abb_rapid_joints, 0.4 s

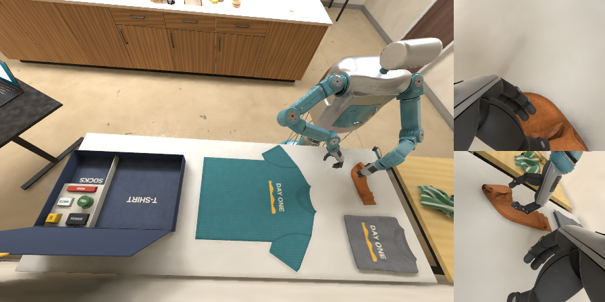R joints 70 63 -96 133 38 -46 38, 356 -160 98, 0 0 -100, 68 73 0, 49, tips 15 15 124, 21 79 125, 4 78 125. L joints 57 14 -67 87 52 -97 8, 412 71 63, -34 49 -80, -46 65 60, 39, tips 15 -20 124, 21 -74 125, 4 -74 125. Torso joints 343. Base. Camera 755 -926 1049, -48 11 -87, 11 99 6
T_ROB_R: MoveAbsJ [69.7,63.2,-96.5,133.2,38.2,-45.7,38.2], vmax, fine, tool0;
T_ROB_R: g_MoveTo 48.5;
T_ROB_R: Set_thumb [15.4,15.0,124.2];
T_ROB_R: Set_index [21.1,78.5,125.0];
T_ROB_R: Set_middle [4.2,78.5,125.3];
T_ROB_L: MoveAbsJ [56.9,14.4,-67.4,87.4,51.7,-97.3,7.8], vmax, fine, tool0;
T_ROB_L: g_MoveTo 38.7;
T_ROB_L: Set_thumb [15.2,-20.0,124.5];
T_ROB_L: Set_index [20.9,-73.6,125.2];
T_ROB_L: Set_middle [4.2,-73.8,125.1];
Set_torso [343.1];
Set_base [0.0,0.0,0.0];

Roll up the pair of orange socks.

T_ROB_R: MoveAbsJ [69.7,63.2,-96.5,133.2,38.2,-45.7,38.3], vmax, fine, tool0;
T_ROB_R: Set_thumb [15.3,15.2,124.2];
T_ROB_R: Set_index [21.2,79.2,125.0];
T_ROB_R: Set_middle [4.4,79.0,125.8];
T_ROB_L: MoveAbsJ [51.8,24.7,-62.8,103.5,50.0,-89.5,9.5], vmax, fine, tool0;
T_ROB_L: g_MoveTo 40.0;
T_ROB_L: Set_thumb [15.4,-19.0,124.5];
T_ROB_L: Set_index [20.9,-74.2,125.2];
T_ROB_L: Set_middle [4.3,-74.4,125.1];
Set_base [-0.1,-0.1,0.0];
